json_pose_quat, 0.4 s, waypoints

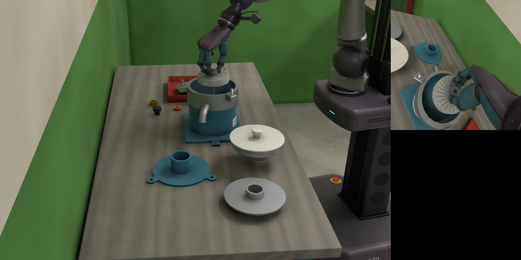R 574 58 207, 0 -1 -100, 94 35 0, 18, tips 15 29 124, 24 61 125, 5 63 125, -10 43 56, -22 42 51. Base. Camera 996 1455 784, -22 -85 -48, -97 25 0
{"arm": {"position": [0.574, 0.058, 0.207], "rotation": [0.002, 0.571, 0.821, -0.003], "gripper": 0.018, "thumb": [0.015, 0.029, 0.124], "index": [0.024, 0.061, 0.125], "middle": [0.005, 0.063, 0.125], "ring": [-0.010, 0.043, 0.056], "little": [-0.022, 0.042, 0.051]}, "base": [0.000, 0.000, 0.000]}

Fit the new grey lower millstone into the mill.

{"arm": {"position": [0.575, 0.059, 0.196], "rotation": [0.006, 0.570, 0.821, -0.001], "gripper": 0.004, "thumb": [0.018, 0.061, 0.111], "index": [0.021, 0.046, 0.119], "middle": [0.005, 0.047, 0.117], "little": [-0.021, 0.041, 0.052]}}
